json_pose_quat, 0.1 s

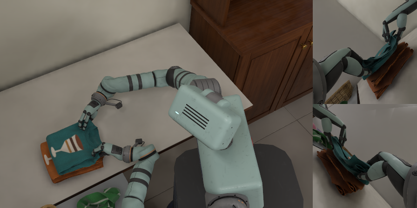R 553 -269 68, 43 62 -66, 37 55 75, 5, tips 13 26 106, 17 44 106, 3 45 106. L 501 -148 66, 75 -11 -65, -64 10 -76, 3, tips 11 -28 106, 15 -44 106, 3 -44 107. Base. Camera 329 569 1331, -5 -60 -80, -100 7 1
{"right": {"position": [0.553, -0.269, 0.068], "rotation": [0.124, 0.269, 0.870, 0.393], "gripper": 0.005, "thumb": [0.013, 0.026, 0.106], "index": [0.017, 0.044, 0.106], "middle": [0.003, 0.045, 0.106]}, "left": {"position": [0.501, -0.148, 0.066], "rotation": [0.275, -0.591, 0.689, -0.318], "gripper": 0.003, "thumb": [0.011, -0.028, 0.106], "index": [0.015, -0.044, 0.106], "middle": [0.003, -0.044, 0.107]}, "base": [0.000, 0.000, 0.000]}

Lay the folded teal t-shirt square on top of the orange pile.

{"right": {"gripper": 0.000, "thumb": [0.014, 0.046, 0.100], "index": [0.016, 0.031, 0.101], "middle": [0.004, 0.038, 0.103]}, "left": {"gripper": 0.000, "thumb": [0.014, -0.047, 0.100], "index": [0.016, -0.031, 0.101], "middle": [0.003, -0.037, 0.103]}}
